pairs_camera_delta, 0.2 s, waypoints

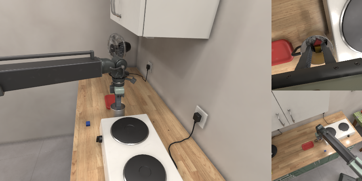R -102 95 882, -7 88 47, 24 47 -85, 30. Camera 610, 8 -88 -48

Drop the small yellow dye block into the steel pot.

position x=+2 y=-23 z=-14
